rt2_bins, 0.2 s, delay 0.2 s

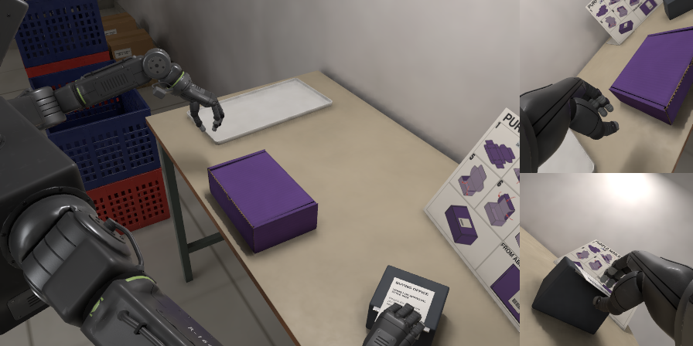R 480 -429 77, 79 6 -61, 61 5 79, 24, tips 12 21 104, 18 58 105, 4 58 105, -10 59 102, -23 60 92. L 582 223 154, -1 -14 -99, -74 66 -8, 16, tips 12 -25 104, 17 -53 105, 3 -54 105, -10 -54 102, -23 -55 92. Base. Camera -29 -652 802, 53 59 -60, 73 -68 -3

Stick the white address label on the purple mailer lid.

0 128 128 128 128 128 128 209 128 131 128 128 125 128 128 125 128 128 125 128 128 126 128 128 128 128 128 128 128 205 128 128 128 128 128 128 128 128 128 128 128 128 128 128 128 128 128 128
